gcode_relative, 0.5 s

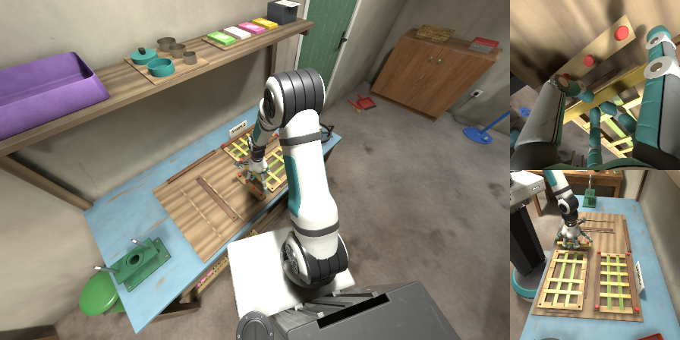R 522 14 80, -1 0 -100, 47 -88 -1, 17, tips 0 -16 133, 103 -33 137, 10 14 133, -10 14 133, -102 -33 138. Base. Camera 13 168 881, 56 -16 -81, -27 -96 0

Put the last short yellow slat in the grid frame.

G91 G1 X43.7 Y-98.3 Z-10.9 A-0.2 B0.3 C-0.5 S13.4
M100 (index) -0.9 -0.3 0.9
